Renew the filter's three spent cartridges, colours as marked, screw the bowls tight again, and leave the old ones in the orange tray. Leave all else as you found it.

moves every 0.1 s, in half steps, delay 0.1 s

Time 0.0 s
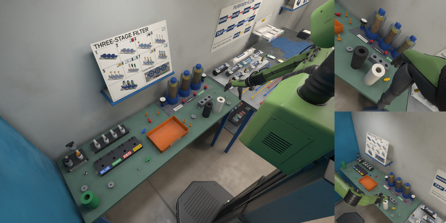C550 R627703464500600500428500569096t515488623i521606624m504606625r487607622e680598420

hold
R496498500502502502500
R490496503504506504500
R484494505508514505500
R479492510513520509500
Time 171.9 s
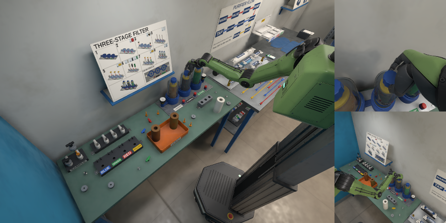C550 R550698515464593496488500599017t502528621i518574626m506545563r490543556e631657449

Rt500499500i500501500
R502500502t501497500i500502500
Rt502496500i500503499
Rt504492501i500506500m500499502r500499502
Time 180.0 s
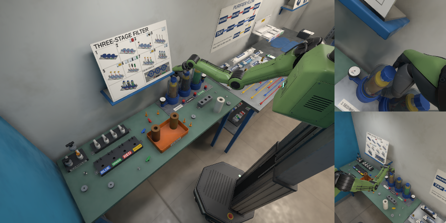C550 R527697490499600500423500563039t515513624i513591624m506544574r490540566e612654438

R525500464i502492501
R535502481500500500500i501487501
R538502499500506498500i499483501
R540502521500510498500i497482500
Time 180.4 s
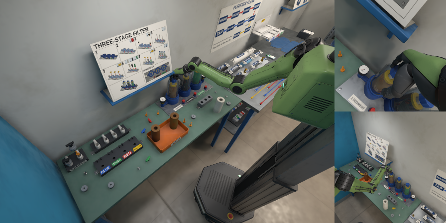C550 R530697483499600500421499561040t515513624i519592625m506544574r490540566e616658435

R535504540500512498500i495484499
R522506557500514498500i494491499
R502508558i496503500
R479508548i497510501
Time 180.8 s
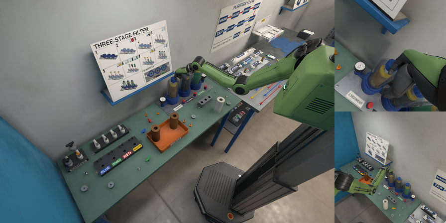C550 R536696489499600501426499567026t515513624i516565624m506544574r490540566e618657439

R468508526i497514501
R477504510i498514501
R490502497i499512501
R496502494i500508501
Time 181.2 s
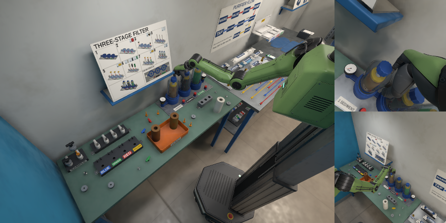C550 R532697494499600500427499568033t515514624i513579625m506544574r490540566e614654441

hold
R498500498i502502500
R498500500i502500500
R494500496i502499500
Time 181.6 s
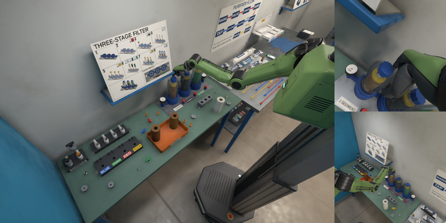C550 R532697494500600500426500568036t515513624i514585625m506544574r490540566e614654441

R483498491500496500500i502497500
R477498482500492500500
R478498468500488500500i502496500
R487498457500488500500i502493500
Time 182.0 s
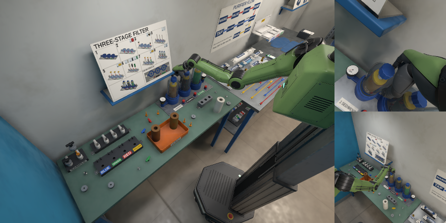C550 R529697492500600500424500565037t515513624i514588625m506544574r490540566e612653440

R502498452500490500500i503489500
R519496456i503484501
R534498469i501482500
R541498491500504500500i500481500
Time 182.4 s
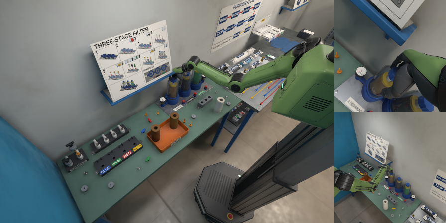C550 R529697484499600500421499561037t515513624i518587626m506544574r490540566e615657435

R539500517500510500500i499486499
R534502526500510498500
R531506510i498501500
R528506504498506498500i497506501
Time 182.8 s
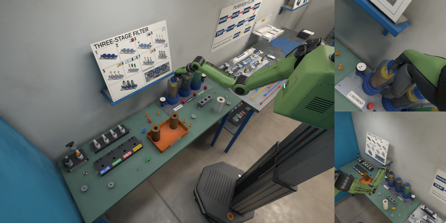C550 R536696485499600501423499564028t515513624i518569625m506544574r490540566e620660436

R520500523500510500500i497508500
R507498544500514500500i498508500
R486498553500510500500
R466500551i500503500
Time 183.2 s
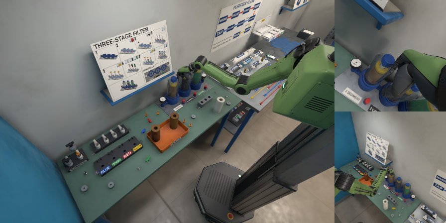C550 R539696491499600500428500570032t515513624i515578625m506544574r490540566e620658440

R449500536500498500500
R443498514500492500500
R449498488500488500500
R464498475498494504500t500503500i500498500
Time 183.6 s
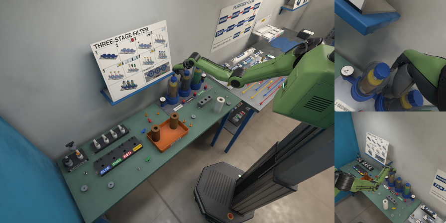C550 R528696497500600500426500568033t515513624i515580625m506544574r490540566e609649443

R485498483489518513500t501508500i501493500m500500498r500500499
R500498498480538522500t500502500i500498500m499500500r500500501
R506502506478546526500t500499500i500501500m500500501r500500501
R506502504480544530500m500500501
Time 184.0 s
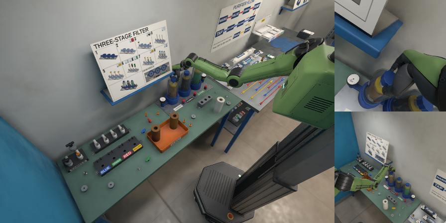C550 R525696493488599491438500578027t515518624i515576625m506544574r490540566e611651442

R506502502482540529500
R508502499484536531500r500500499
R508502499486532531500
R508504499488528533500
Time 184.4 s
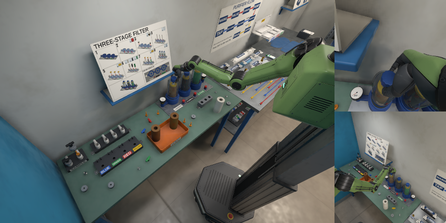C550 R525696494464592486463500593030t515516624i515578625m506544574r490540566e617656440

R506502500490524533500
R506504500492518529500t500507500i500494500
R502502500495510516500t500502500i500497500
Rt500506500i500494500m500500499r500500499
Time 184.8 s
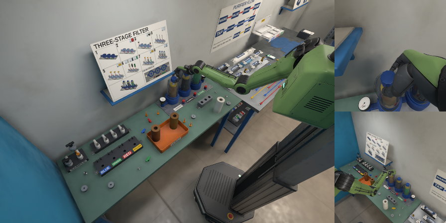C550 R526696494443581487478500597026t515518624i515575625m506544574r490540566e623660438

Ri500501500m500499500r500500501
Ri500501500m500500501r500500501
Rt500503499i500495499m500501500
Rt500510498i501487498m500500497r500500497
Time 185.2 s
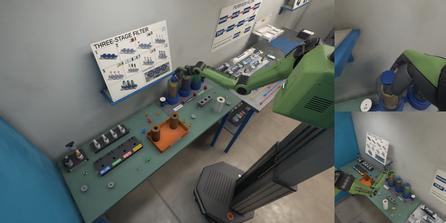C550 R526696494442581487478500598023t515521624i515576625m506543575r490540566e623660438

Rt501516496i502482496
R498498500502496494500i502484497m500500497r500500497
R496496498506488479500t502517496i502484497m500500497r500500497
R494496498510478467500m500500497r500500497
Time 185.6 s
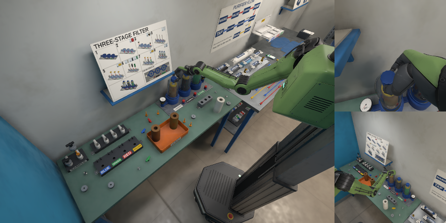C550 R526697494445583487476500597021t515522624i515573625m506544571r490540563e621659438

R492496499513470463500m500500497r500500497
R492496499515464463500m500500497r500500497
R492496499517460463500
R492496499519454464500m500500497r500501497
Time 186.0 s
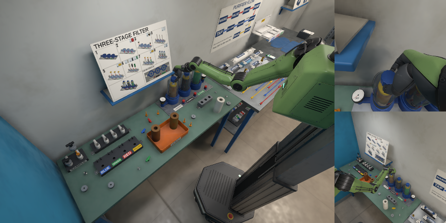C550 R525696494472595487455499589021t516522624i515573625m506544567r490540559e613653441

R494498496524450468500
R496498494526446470500
R496498494530444472500t500516496i502483496m500501498r500501499
R496500494532442476500
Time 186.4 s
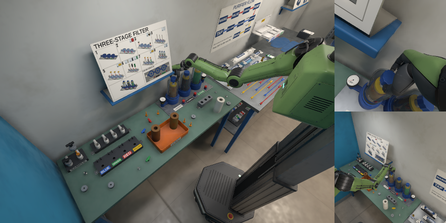C550 R525696493498600499425499567021t516522624i515573625m506544564r490541557e608649441

R497500492535442479500
R499500492531452484500t499510498i501490498
R502500496517472491500t500502500i500498500m500500501
Rt500499500i500501500
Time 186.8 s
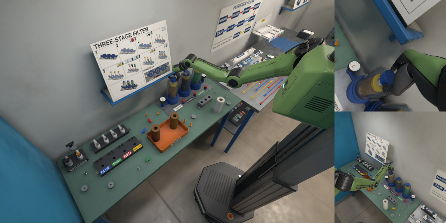C550 R525696493508597522406500535022t516522624i515573625m506545563r490542556e608650440

Rt500497500i500502500
Rt500496500i500503500
hold
Rt500497500m500499502r500499502
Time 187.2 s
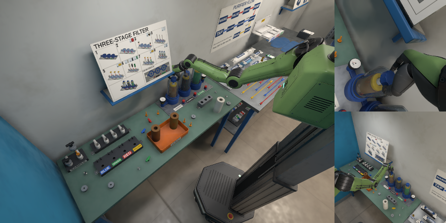C550 R525696493508597523406500533027t516519624i515577625m506545564r490542556e608650440

Rt499498500m500499505r500499505
Rt499498500m500500506r500499505
Rm500500506r500499506
R500500502496508502500m500500505r500499505
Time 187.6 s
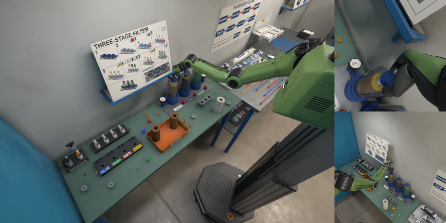C550 R525696493508597523406500534030t516516624i515577625m506544569r490541561e608650440

R500502504484524507500
R500502504475540512500i500501500m500500502r500500502
R500500506471548516500
R502500504475542516500t499507500i500493500m500500501
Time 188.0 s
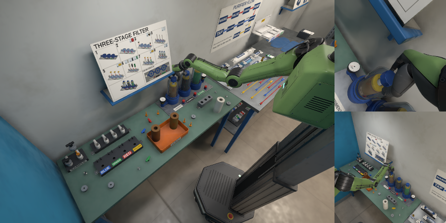C550 R525696493505599509414500552030t515516624i515578625m506543574r490540565e607649441

R502500502487524509500t500501500i501497500
Rt500506499i501493499m500500499r500500499
Rt501512498i502488498m500500497r500500497
Rt501517497i502484497
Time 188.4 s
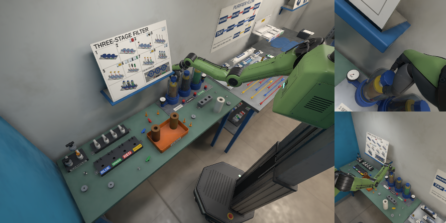C550 R525697493500600500423500564024t515520624i515573625m506543573r490540565e608649442

Rm500500497r500500497
R500498500t501516497i501483496m500500497r500500497
R500496500m500500497
R500492500m500500497r500500497
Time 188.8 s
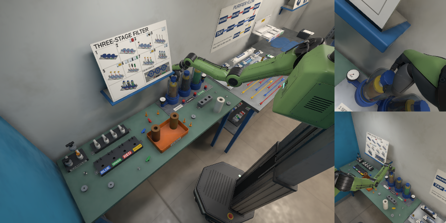C550 R525696493500600500423500564022t515521624i515572625m506544569r490540561e608649442

R500490500m500500497
R500490500t501517496m500500497r500501497
hold
Rm500501497
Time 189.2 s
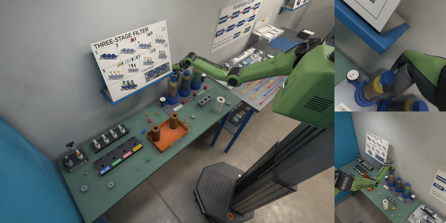C550 R525695494500600500423500564022t515521624i514572625m506544565r490541558e608649442

Rr500501499
hold
R500494498
R500488498r500501499
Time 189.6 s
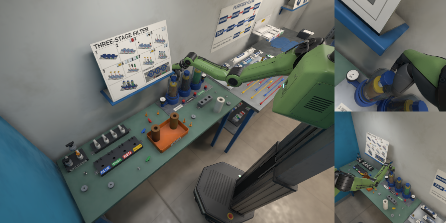C550 R525695494500600500423500564022t515521624i514572625m506545563r490542556e608649442

R500476498
R500460500500502500500
R500442500
R500422500500502500500
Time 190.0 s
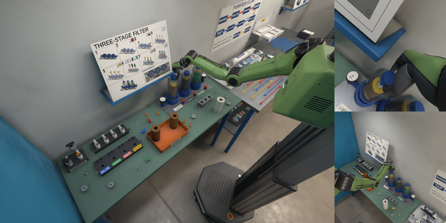C550 R525689494500600500424500565022t515521624i514572625m506545563r490543556e607648442

R502408500500502500500
R502396500500502500500
R506398498500502500500
R518406495500504500500
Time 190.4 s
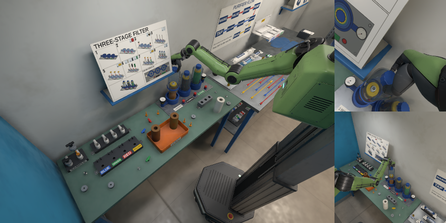C550 R525670494500600500425500566022t515521624i514572625m506545563r490543556e605644445

R537424489500508500500
R561446481500510500500
R582470474500512500500t500516496
R594496463500514498500
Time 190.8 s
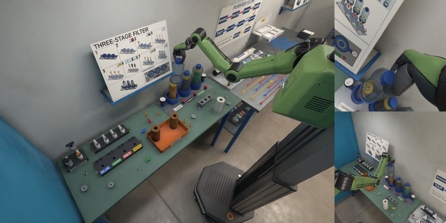C550 R534656491499600500429499570022t515521624i514572625m506545563r490543556e610648446

R593516453498510498500
R588536443500506498500
R580548440
R575556436500498498500
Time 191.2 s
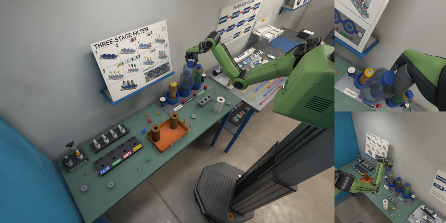C550 R553660481499600501433499574022t514521624i514572625m506545563r490543556e625660441

R573560432498496498500
R571560433498494498500
R569558433500492500500
R569558433500490500500
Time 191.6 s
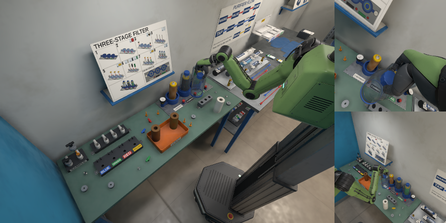C550 R568672468500600500431500572022t514521624i514572625m506545563r490543556e644669430

R569560435500488500500
R566564439500488498500
R556570448500488498500
R541578461498488500500
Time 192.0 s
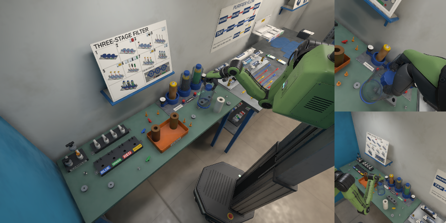C550 R583686455500600500425500566022t514521624i514572625m506545563r490543556e666672418

R526580472498490500500
R511572485498492500500
R504560496
R500542500500498500500
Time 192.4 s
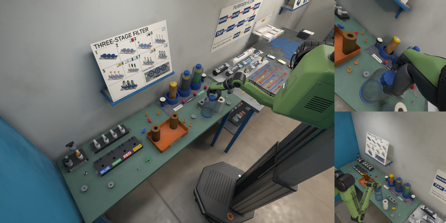C550 R588702450500600500421500561022t514521624i514572625m506545563r490543556e675672411

R500528500500498500500
R500516500
R500510498
hold
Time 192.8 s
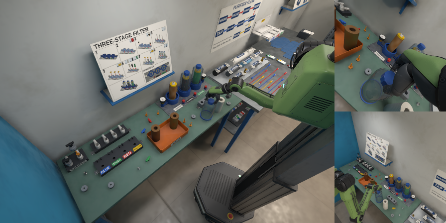C550 R588708450500600500420500560022t514521624i514572625m506545563r490543556e675671410

hold
hold
R500502500t500510498i502490498
Rt500502500i500498500
Rt500499500i500501500
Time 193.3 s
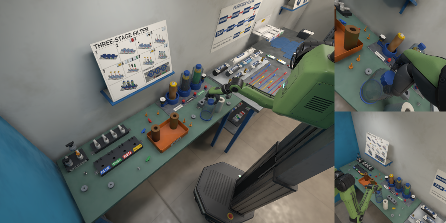C550 R587708450500600500420500560023t514521624i515573625m506545563r490543556e675672410

Rt501497500i500502500
Rt501496500i500503500
Rt500494500i500505500m500500502r500499502
Rt500490500i500510500m500499506r500499505
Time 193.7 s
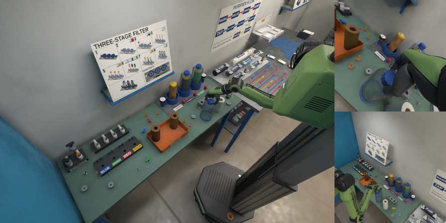C550 R588708450500600500420500560029t514517624i514577625m506544563r490542556e675672410

Rm500498507r500499505
Rm500499507r500499506
Rm500500505r500499505
Rr500499504
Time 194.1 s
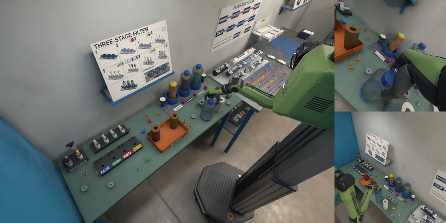C550 R588708450500600500420500560040t514509624i514585625m506543572r490541563e675672410

Ri501500500m500501502
Rr500500501
Rr500500501
R500494500
R500480500
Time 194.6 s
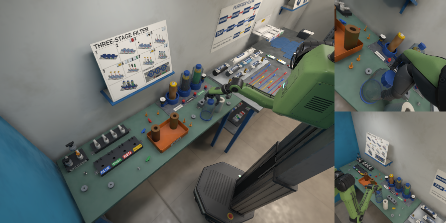C550 R588708450500600500420500560041t514508624i515585625m506544574r490540566e675672410

R500462500500502500500
R500448500500504500500
R500446500
R500454500500502500500
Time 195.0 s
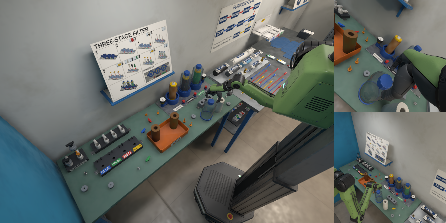C550 R588698450500600500421500562041t514508624i515585625m506544574r490540566e674672412

R500468500500502500500
R500484500
hold
hold
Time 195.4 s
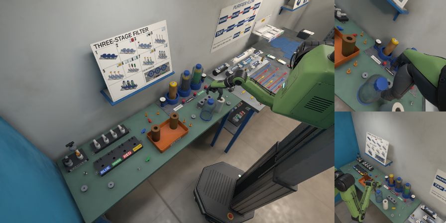C550 R588694450500600500422500562041t514508624i515585625m506544574r490540566e672672413

hold
hold
R498500500
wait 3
Ri500501500
Rt500496501i501505501m499500508
Rt500489501i504512501m499506528
Rt501484500i506517500m499533546
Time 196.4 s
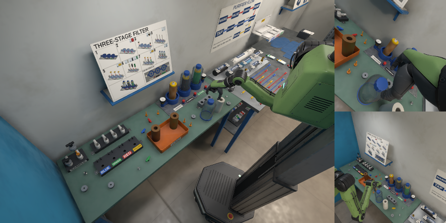C550 R587694450500600500422500562049t514503625i517592626m505543586r490540566e672672413

Rt501484499m501557540
Ri503508498m502553521
Ri503504499m500529503
Rt500498500m500512499
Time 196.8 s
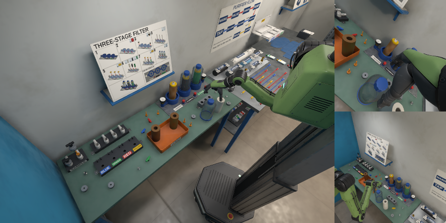C550 R587694450500600500422500562096t515488623i523606624m507601626r490540566e672672413

hold
hold
hold
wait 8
B502500500
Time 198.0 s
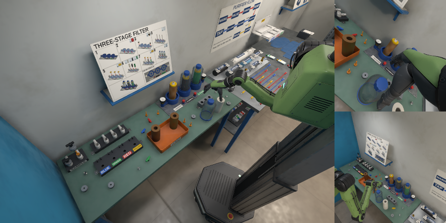C550 R588694450500600500422500562096t515488623i524606624m506606625r490540566e672672413

B513500500
B528500500
B541500500
B544500501
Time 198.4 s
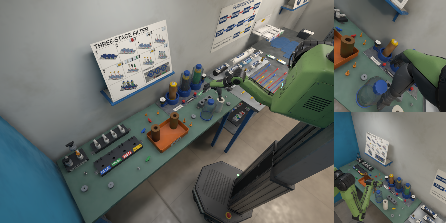C550 R582693453499600500422499562096t515488623i524606624m506606625r490540566e664672417

B538500501
B522500501
hold
R513494491
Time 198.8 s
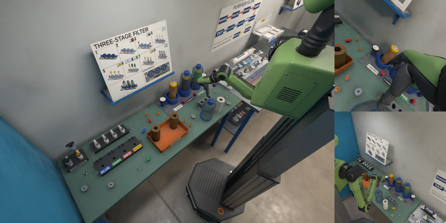C550 R567695460501600500422501562096t515488623i524606624m506606625r490540566e653672422

hold
hold
hold
hold
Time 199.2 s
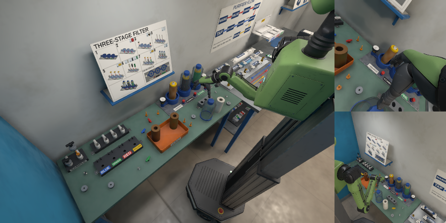C550 R570694459500600500422500562096t515488623i524606624m506606625r490540566e654672422

hold
hold
hold
hold
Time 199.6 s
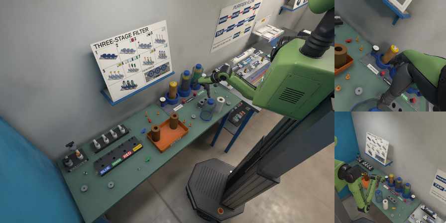C550 R570694459500600500422500562096t515488623i524606624m506606625r490540566e654672422

hold
hold
hold
R481500515500502500500t500505501i500497501m500498500
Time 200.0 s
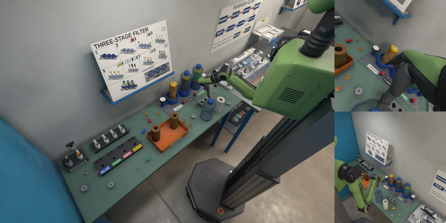C550 R569694459500600500422500562096t515488623i524606624m506606625r490540566e654672422

R456502533500504500500t500514501i500486501m500489500
R434504551500504500500t500515501i500484501m500487500
R420506560500506500500t500506500m500488500
R415504565500506500500t500504500m500495500
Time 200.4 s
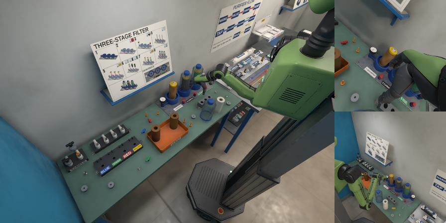C550 R559695467500600500423500564076t516502624i524591625m506595625r490540566e640673429

R415502565t500505500i500498500
R417502564502504500500t499502500i499500500m500498500
R417504566
R417506566t500499500
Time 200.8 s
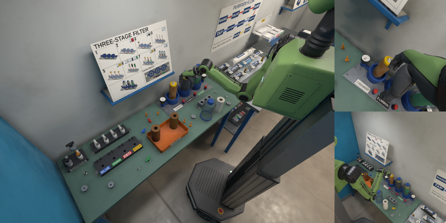C550 R541696480501600500425501567070t515505624i523589625m506591625r490540566e622669438

R418510562500502502500i501500500
R436524551i501500500
R456538535
R479554518502498502500
